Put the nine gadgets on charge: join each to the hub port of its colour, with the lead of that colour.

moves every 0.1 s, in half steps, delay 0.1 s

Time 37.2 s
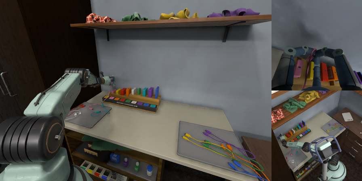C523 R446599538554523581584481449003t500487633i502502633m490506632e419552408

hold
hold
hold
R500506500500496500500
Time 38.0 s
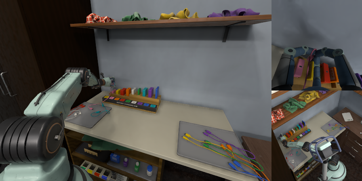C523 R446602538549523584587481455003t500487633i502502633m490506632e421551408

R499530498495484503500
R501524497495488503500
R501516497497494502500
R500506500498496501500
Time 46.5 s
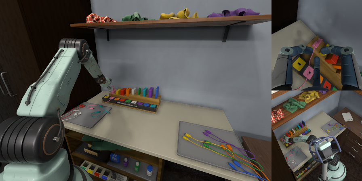C523 R435604514507561579600492497024t500480633i517510633m483510632e430515394

R462510446474440488500
R463514447474436488500
R462514448470436485500
R460516449469436479500
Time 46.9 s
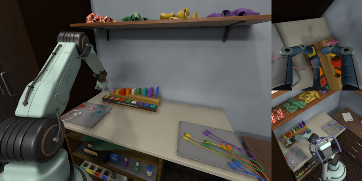C523 R426605501484576563590485541024t500480633i517510633m483510632e433510390

R461516451468438475500
R461516451465444470500
R460518454465450465500
R461524456469456465500
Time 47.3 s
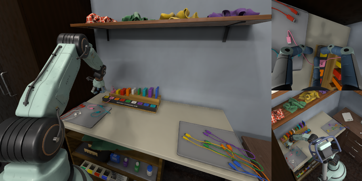C523 R418609489478592533559486579024t500480633i517510633m483510632e431512392

R462528457474464469500
R466530460477474474500
R471530464480480479500
R475528471486486488500
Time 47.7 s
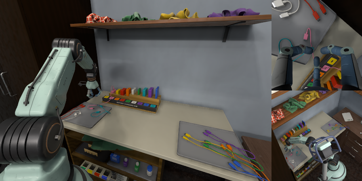C523 R410615479494599510533493594024t500480633i517510633m483510632e422517395

R481526476490492495500
R487520482
R490516487496498500500
hold
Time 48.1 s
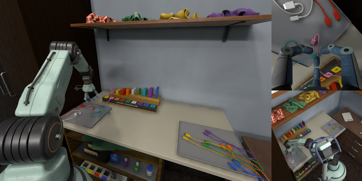C523 R406621474500600502526498597024t500480633i517510633m483510632e418519396

hold
R500500500
hold
hold
R497504499500514500500t500495500i504502500m496502500
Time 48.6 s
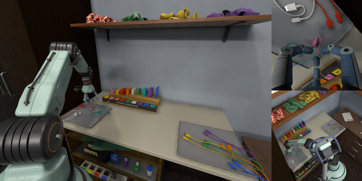C523 R406622473500600500525500597024t500480633i517510633m483510632e418520396

R497510499500530500500
R495516499502546499500m497502500
R493520497502560499500t500499500
R492520495501566502500
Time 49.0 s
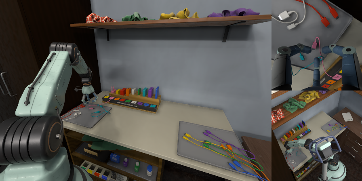C523 R405624472500600501550499587032t500476633i521512633m479512633e417521397

R492522495501568502500
R494524494500566500500
R492524495500560500500
R493526497500542500500
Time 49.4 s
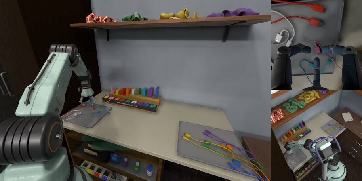C523 R403629471500600501585500552032t500476633i521512633m479512633e416522397

R496528498497524499500
R501526497497510499500
R500524496
R499518494
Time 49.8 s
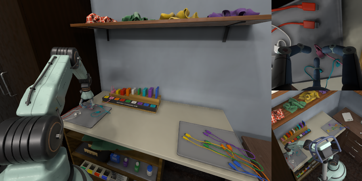C523 R402635471500600500593500537032t500476633i521512633m479512633e415526399

R499512494
hold
hold
hold
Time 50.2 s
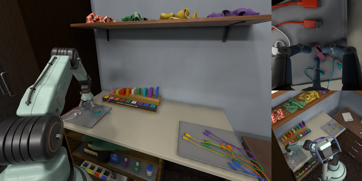C523 R402637470500600500593500537033t500476633i521512633m479512633e415526399

hold
R500502500
R500506500
R500508500
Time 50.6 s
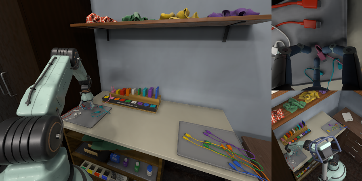C523 R402637470500600500593500537033t500476633i521512633m479512633e415526399

R500506500
R500506500
R500506500
R500506500
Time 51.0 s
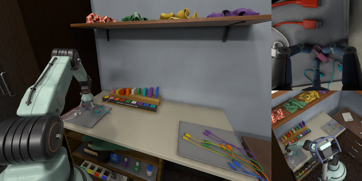C523 R402639470500600500593500537032t500476633i521512632m479512633e415527400

R500500500i500501500
hold
hold
hold
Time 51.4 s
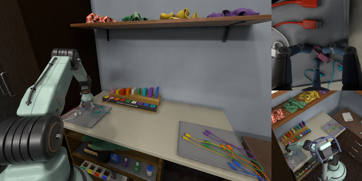C523 R402639470500600500593500537033t500476633i521512632m479512632e415527400

Ri500500501
hold
hold
Rt500505500i496497500m504498500
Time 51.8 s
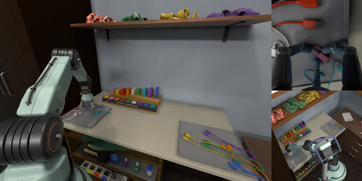C523 R402639470500600500593500537032t500476633i521512633m479512632e415527400

hold
Ri496497500m504498500
Rt500503500i496497500m504497500
Rt500503500i496497500m504497500
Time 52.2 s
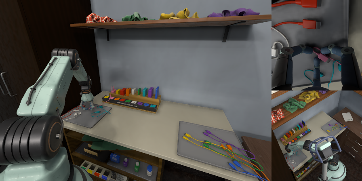C523 R402639470500600500593500537024t500480633i518510633m483510632e415527400

Rt500504500i495497500m504497500
Rt500505499m500501500
Rt500500499i495497499m499501500
Rt500502498i497498498m503498498
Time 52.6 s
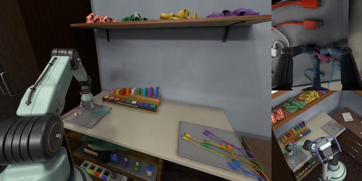C523 R402638470500600500593500537020t500482634i515509634m484509633e415527400

Rt500505496i494496495m508496496
Rt500508496i491494493m511494494
Rt500508495i490494493m511495494
R500500500t500505497i493496496m507497496
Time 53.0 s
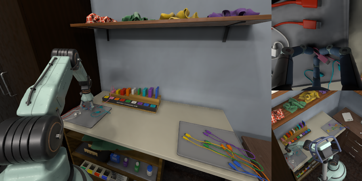C523 R402639470500600500593500537017t500483633i514508632m486507632e415527400

R501496502i494497497m506498498
R501490502
R500486500m506498497
R499478498
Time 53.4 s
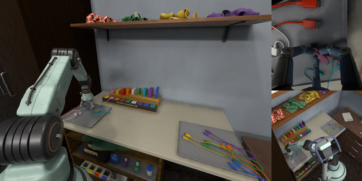C523 R402637470500600500593500537017t500483632i514508633m486507633e415527399

R500470500i493496496m507498496
R500464500t500505498
R500462500t500503499i495498498m505499498
R500466500
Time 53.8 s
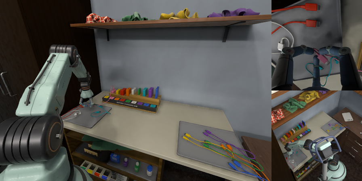C523 R402630470500600500593500537016t500484632i514507632m486507632e416523398

R500474500
R500486500m506498497
R500494500
hold
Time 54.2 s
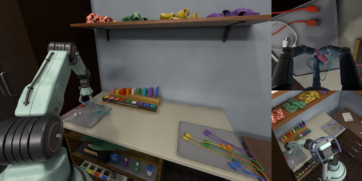C523 R402626470500600500593500537016t500483633i514508633m486507633e416520396

hold
R500508500
R500516500
R500526500
R500532500
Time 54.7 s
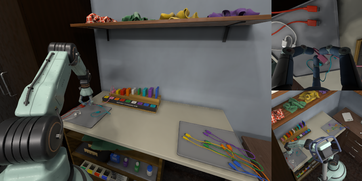C523 R402627470500600500593500537016t500483633i514508633m486507633e416521397

R500536500
R500536500
R500528500
R500520500
